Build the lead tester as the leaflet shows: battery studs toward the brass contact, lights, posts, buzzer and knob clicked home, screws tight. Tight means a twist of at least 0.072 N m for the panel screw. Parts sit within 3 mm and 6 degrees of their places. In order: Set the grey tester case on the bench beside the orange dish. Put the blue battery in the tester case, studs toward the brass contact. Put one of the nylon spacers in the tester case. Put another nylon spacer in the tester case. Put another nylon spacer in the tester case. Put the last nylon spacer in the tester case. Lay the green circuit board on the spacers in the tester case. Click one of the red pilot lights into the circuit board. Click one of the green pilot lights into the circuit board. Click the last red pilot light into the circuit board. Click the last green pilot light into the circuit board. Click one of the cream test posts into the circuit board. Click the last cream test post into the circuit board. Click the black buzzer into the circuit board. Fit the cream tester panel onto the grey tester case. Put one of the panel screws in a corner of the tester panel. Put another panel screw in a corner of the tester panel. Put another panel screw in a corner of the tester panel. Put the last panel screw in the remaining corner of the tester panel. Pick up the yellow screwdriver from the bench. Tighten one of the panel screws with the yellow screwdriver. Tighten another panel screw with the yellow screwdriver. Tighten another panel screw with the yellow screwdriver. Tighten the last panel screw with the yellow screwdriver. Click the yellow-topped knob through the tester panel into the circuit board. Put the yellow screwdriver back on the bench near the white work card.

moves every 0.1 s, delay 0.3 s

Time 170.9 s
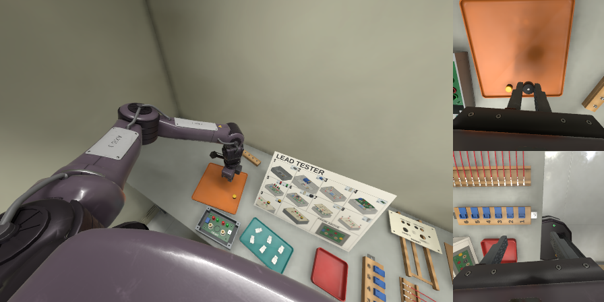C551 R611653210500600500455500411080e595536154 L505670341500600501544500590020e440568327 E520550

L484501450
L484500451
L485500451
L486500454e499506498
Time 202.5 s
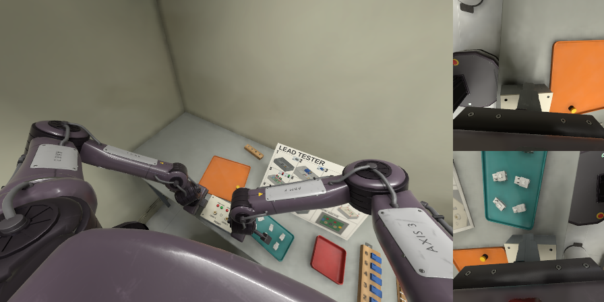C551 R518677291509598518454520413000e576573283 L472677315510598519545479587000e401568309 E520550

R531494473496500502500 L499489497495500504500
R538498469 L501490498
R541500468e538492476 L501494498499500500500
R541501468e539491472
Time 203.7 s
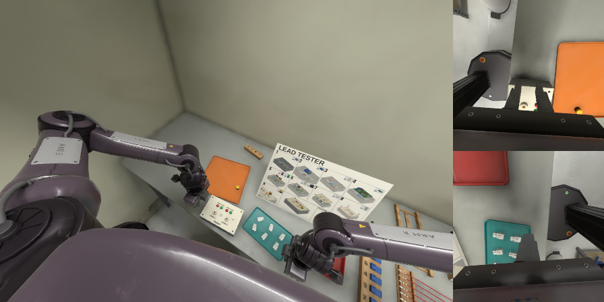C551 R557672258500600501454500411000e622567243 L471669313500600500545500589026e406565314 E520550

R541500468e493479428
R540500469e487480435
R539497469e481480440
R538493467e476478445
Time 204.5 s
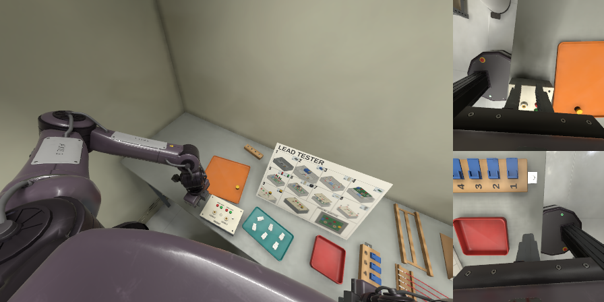C551 R595670229499600501454501411000e615549172 L471669314500600501545500589026e405565314 E520550

R520476472
R515481478
R510487485
R506493491
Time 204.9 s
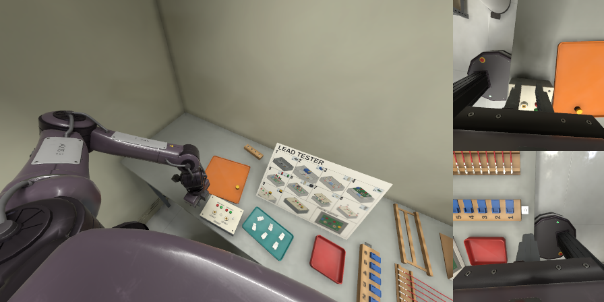C551 R606661216500600501454501411000e603542159 L471670314500600501545500589026e406565315 E520550

R503497495
hold
hold
hold
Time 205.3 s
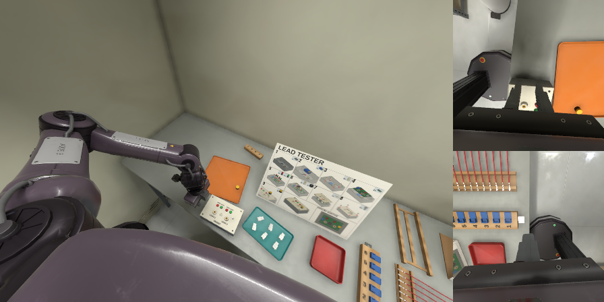C551 R612655209500600501454501411000e595537154 L471670314500600501545500589026e406565315 E520550

hold
R498499500
R497499501 L498500500
hold
L498500499
R499500499
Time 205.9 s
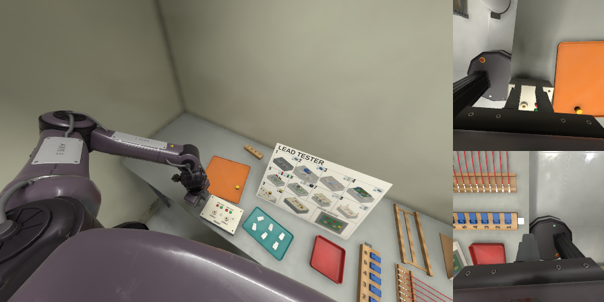C551 R612655209500600501454501411000e595536154 L471670314500600501545500589026e406565315 E520550

hold
hold
B500503495
B501509485
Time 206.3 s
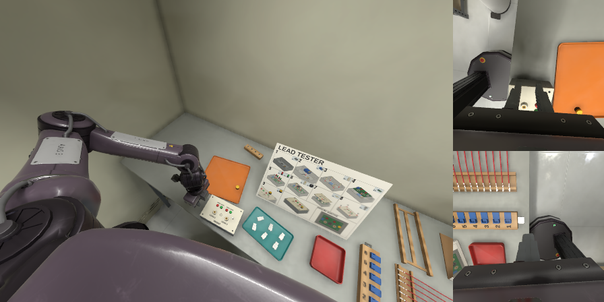C551 R611655209500600501454501411000e595536154 L470670314500600501545500589026e405565314 E520550

B503515474
B504522464
B505528454
B506532445
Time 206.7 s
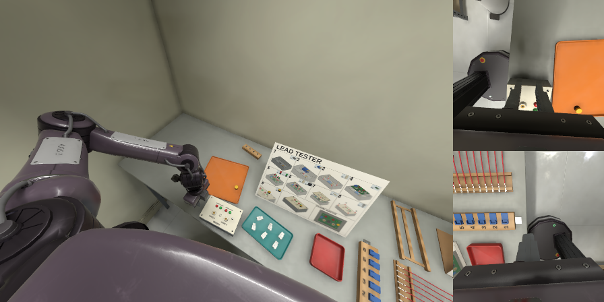C551 R611655209500600501454501411000e595537155 L470669314499600501545500589026e404565313 E520550

B507536438
B507540432
B508542428
B509544425
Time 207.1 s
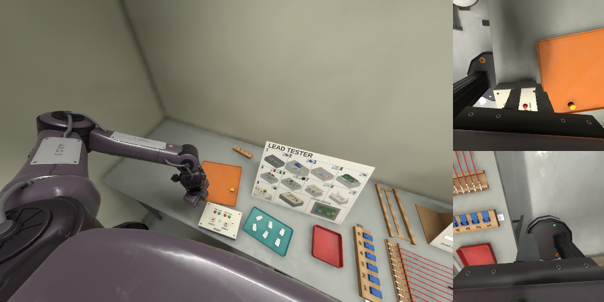C551 R611655209500600501454501411000e598536156 L470670314500600501545500589026e405565311 E520550

B510545424
B509545424
B509543426
B509540430
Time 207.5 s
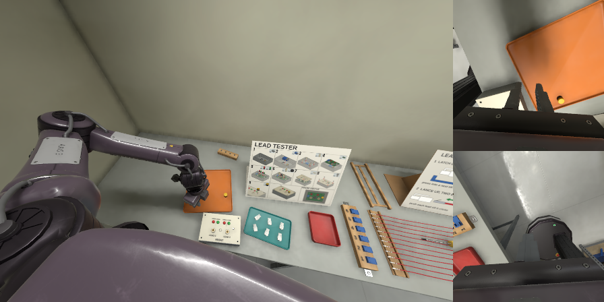C551 R611655209500600501454501411000e599537157 L470670315500600501545500589026e405565311 E520550

B508537435
B506534442
B505529450
B504524459
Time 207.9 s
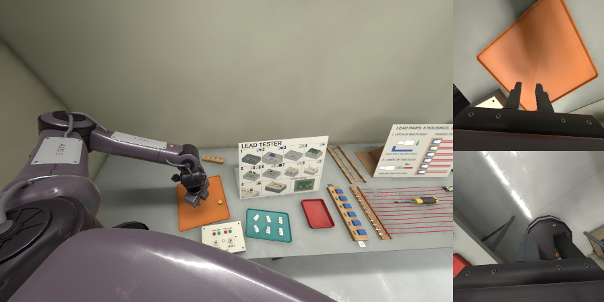C551 R612654209500600501454501411000e599537156 L471670314500600500545500589026e406565311 E520550

B503518469
B502512480
B501505491
hold
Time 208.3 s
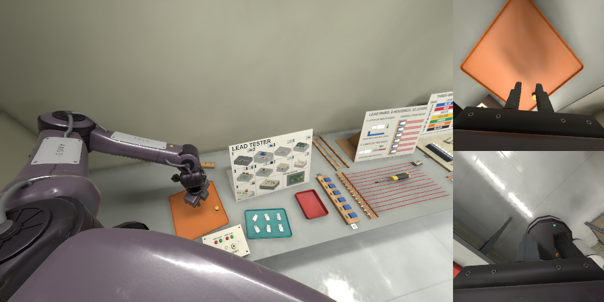C551 R612654209500600501454501411000e597536155 L471670314500600500545500589026e406565313 E520550

hold
hold
hold
hold
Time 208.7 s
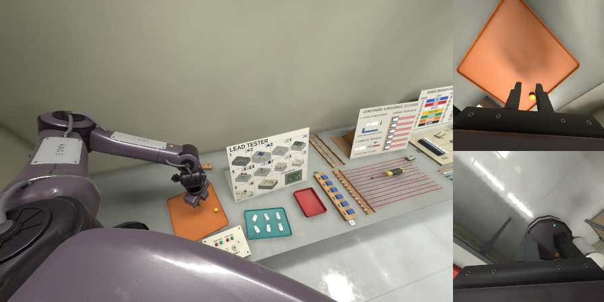C551 R611655209500600501454501411000e595536154 L470670314500600500545500589026e405565314 E520550

L499500504500499500500
L500500510500498500500
L500500519500496500500
L500500527500493500500
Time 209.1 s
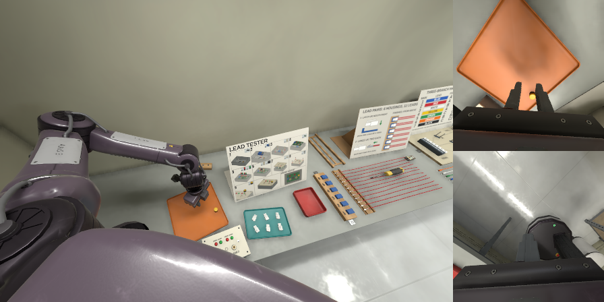C551 R611655209500600501454501411000e595536154 L470670314500600500545500589026e405565314 E520550

L501501537500491500500
L501502545500490500500
L501501548500489499500
L501501549500489499500e517499510
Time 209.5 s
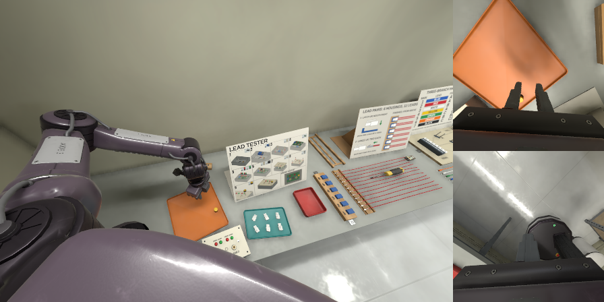C551 R611655209500600501454501411000e595536154 L471670325499600500538500593026e407565315 E520550

L501501549500489500500e520499511
L501501549501489500500e523502511
L501501549501489500500e526503511
L501501546500489500500
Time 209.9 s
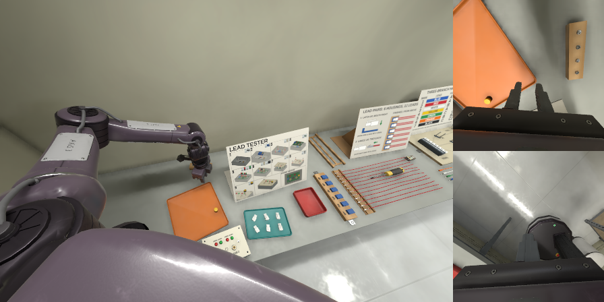C551 R611655209500600501454501411000e595536154 L472671346500600499522501598026e412565319 E520550

L501504538500491500500
L501507528501493500500
L500508516
L499508505
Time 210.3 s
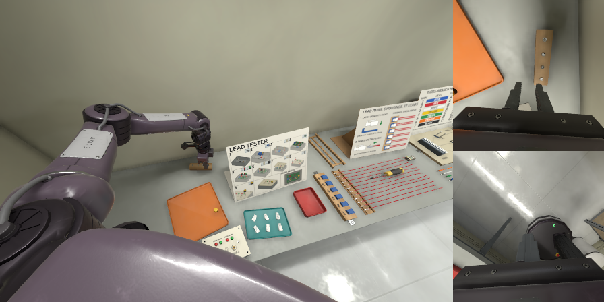C551 R611655209500600501454501411000e595536154 L473672367500600499505501600026e424566323 E520550

L498505500
hold
hold
hold
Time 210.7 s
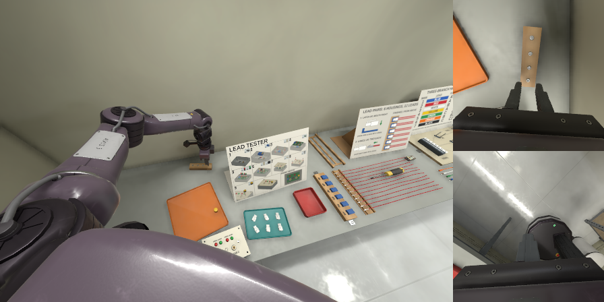C551 R611655209500600501454501411000e595536154 L473676373500600500501500600026e431569325 E520550

L500504499500499500500
L500509499
L500515499
L500518498
L500516499
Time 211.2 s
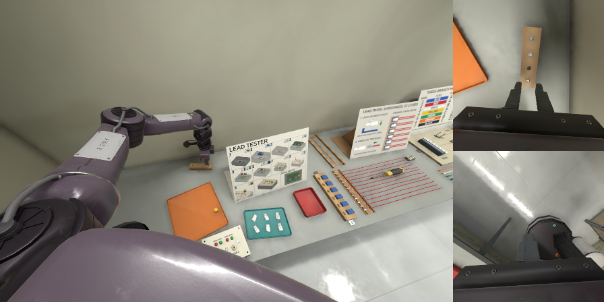C551 R611655209500600501454501411000e595536154 L473677373500600500500500600026e431570325 E520550

L500511499
hold
L499501499
L499499499501500499474
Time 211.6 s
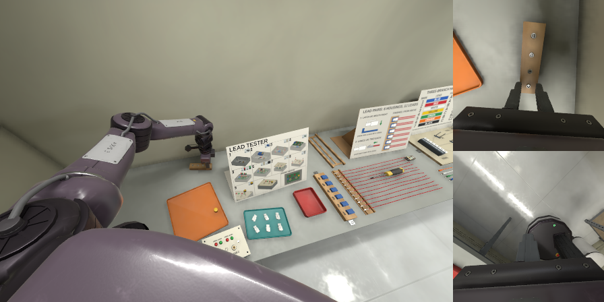C551 R611655209500600501454501411000e595536154 L473684373500600500500500600026e435574324 E520550

L499499499
L499499500500500500500
hold
L499500499
